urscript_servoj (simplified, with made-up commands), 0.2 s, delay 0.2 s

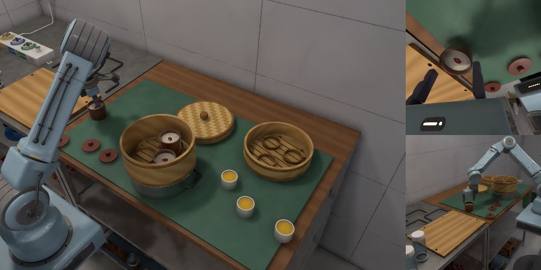R joints 4 45 52 105 -67 62 -100, 505 246 92, 8 -4 -100, -40 -92 0, 72. Torso joints 480. Camera -89 -676 865, 59 44 -68, 58 -81 -3
servoj([0.0736, 0.7905, 0.9026, 1.8400, -1.1779, 1.0776, -1.7530])
rq_move(0)
set_torso([0.480])

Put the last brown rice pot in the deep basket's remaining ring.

servoj([0.0477, 0.8278, 0.8600, 1.8657, -1.2226, 1.0048, -1.6721])
